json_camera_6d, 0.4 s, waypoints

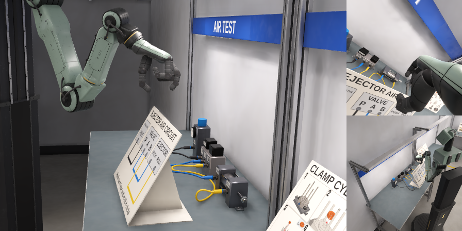R -43 -86 1385, 8 100 6, 100 -8 1, 38, tips 19 17 139, 20 96 140, 8 52 89, -13 48 80. Base. Camera 565, 3 -98 -21
{"arm": {"position": [-0.043, -0.086, 1.385], "rotation": [-0.010, -0.056, 0.998, 0.997, -0.077, 0.006], "gripper": 0.038, "thumb": [0.019, 0.017, 0.139], "index": [0.020, 0.096, 0.140], "middle": [0.008, 0.052, 0.089], "ring": [-0.013, 0.048, 0.080]}, "base": [0.000, 0.000, 0.000]}

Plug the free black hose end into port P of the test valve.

{"done": true}
